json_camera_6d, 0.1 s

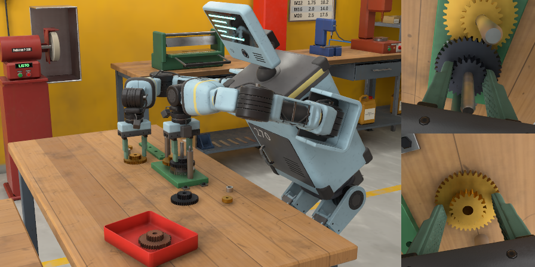R -236 75 2027, 0 96 26, -90 12 -43, 58. L -60 77 1841, 1 96 26, 89 -13 43, 38. Base. Camera 643, 0 -96 -27
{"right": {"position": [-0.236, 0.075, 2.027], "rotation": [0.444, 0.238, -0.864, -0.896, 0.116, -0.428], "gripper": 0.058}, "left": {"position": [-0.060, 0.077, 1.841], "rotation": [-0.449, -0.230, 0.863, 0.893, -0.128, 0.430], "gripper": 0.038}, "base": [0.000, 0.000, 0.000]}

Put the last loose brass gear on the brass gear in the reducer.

{"right": {"position": [-0.236, 0.074, 2.027], "rotation": [0.443, 0.237, -0.864, -0.896, 0.116, -0.428], "gripper": 0.018}, "left": {"position": [-0.060, 0.077, 1.841], "rotation": [-0.449, -0.231, 0.863, 0.894, -0.128, 0.430], "gripper": 0.028}, "base": [0.000, 0.000, 0.000]}
